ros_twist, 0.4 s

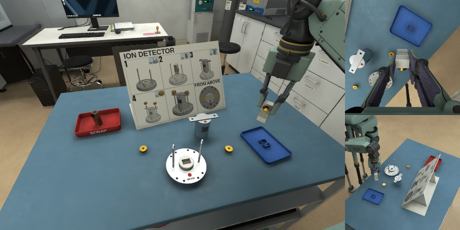R 581 -341 206, 1 -1 -100, -78 -63 0, 25. Base. Head -9 40. Camera 240 -13 489, 76 -11 -64, -15 -99 0

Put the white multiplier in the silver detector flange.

twist: {linear: {x: -0.039, y: 0.228, z: 0.026}, angular: {x: 0.01, y: 0.01, z: 0.91}}
gripper: {position: 0.014}
cmd_vel: {linear: {x: 0.000, y: 0.000}, angular: {z: 0.000}}
head: {pan: 0.00, tilt: 0.00}
